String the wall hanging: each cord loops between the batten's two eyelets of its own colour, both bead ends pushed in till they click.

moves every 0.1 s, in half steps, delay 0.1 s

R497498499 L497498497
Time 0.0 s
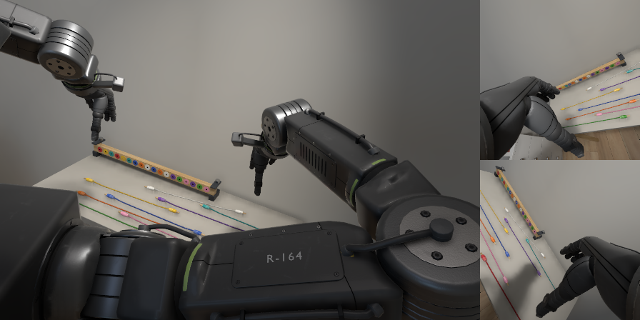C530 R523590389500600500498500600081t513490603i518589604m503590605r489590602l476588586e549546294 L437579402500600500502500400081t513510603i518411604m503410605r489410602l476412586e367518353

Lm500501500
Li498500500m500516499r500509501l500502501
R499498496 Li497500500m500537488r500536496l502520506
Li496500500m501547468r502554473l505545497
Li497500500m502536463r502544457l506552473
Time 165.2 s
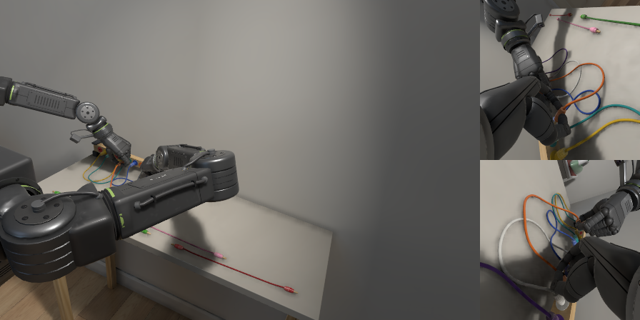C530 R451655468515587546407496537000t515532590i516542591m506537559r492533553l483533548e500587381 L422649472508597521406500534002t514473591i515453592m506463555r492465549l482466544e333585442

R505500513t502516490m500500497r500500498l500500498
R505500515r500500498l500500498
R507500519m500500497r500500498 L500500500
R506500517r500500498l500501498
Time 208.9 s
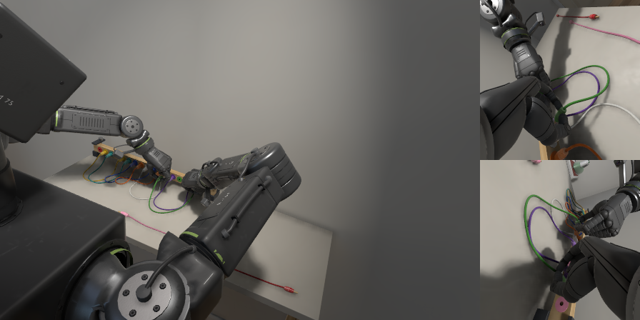C530 R487654453515588546407496537000t515532591i516543592m506536562r492534556l482533550e525574368 L458649458508597521406500533002t515473591i516453592m506463555r492465549l482466544e374591417

R508500516t500504497i500495496
R509498518t501510494i502489492m500500498r500500498l501500498
R511500519t502516489i504484487m500500497
R510500516t502518489i504483487r500500497
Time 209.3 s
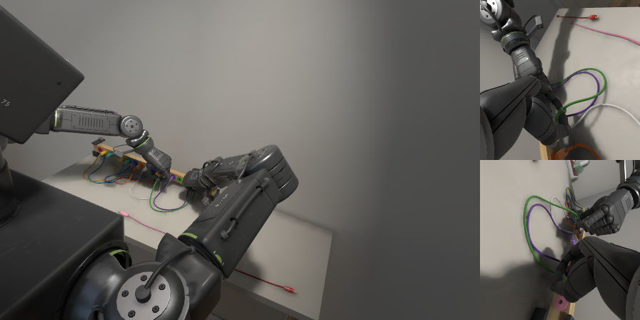C530 R487654455514588546407496537000t515532591i516543592m506537562r492534555l482533550e524576369 L458649457508597521406500533002t515473591i516453592m506463555r492465549l482466544e374591417

R508498512i504484487m500500497l501500498
Rm500500497r500500498
Rr500500498l500500498
Rm500500497r500500498l500500498
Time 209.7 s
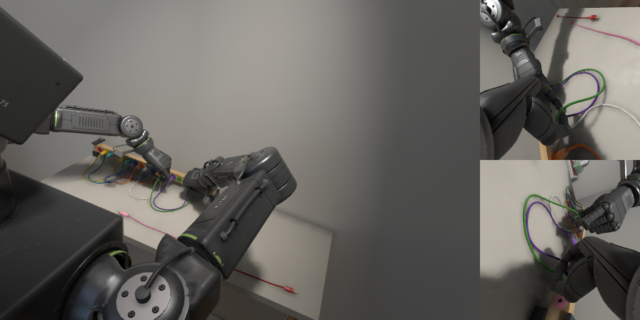C530 R488655455514588546407496536000t515532590i516543592m506537557r492534552l483533547e524577369 L458649457508597521406500533002t515473591i516453592m506463555r492465549l482466544e374591417

Rr500500498
R507498508t501515491i503486489
R502498499t500506496i501496495m500500503r500500501l500500501
R501496496t499495499i499508499m499500505r500500504l500500503
R500496494t499491501i498513500m499500505r500500503
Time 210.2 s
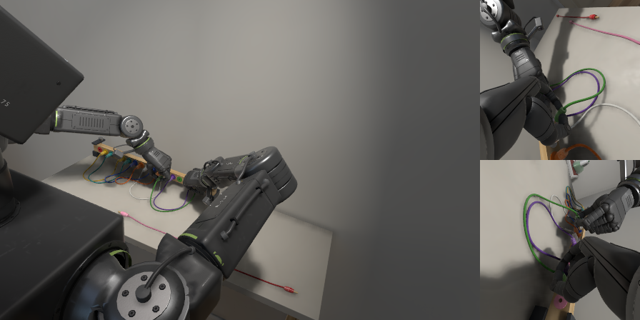C530 R488655455514588546407496537000t515532590i516543591m506536557r492534551l482533546e524577369 L458649457508597521406500533002t515473591i516453592m506463555r492465549l482466544e374591417

R497492492t499490502i498514501m500500504
R496488489i498512501m500500502r500500502l500500501
R493482487t500498500i499509501m500500502l500500501
R494472483i500501501l500500501
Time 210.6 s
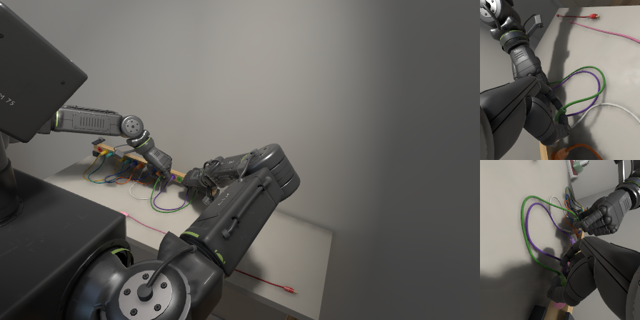C530 R487654454515587546407496537012t514523591i514558591m505536561r492534554l482533549e525575369 L458649458508597521406500533002t515473591i516453592m506463555r492465549l482466544e374591417

R503464478i500497501l500500501 L512502498503502503500
R518458468i500496500 L533508497506506506500
R534458458 L549516500510508509500
R540464450 L555520506510510511500
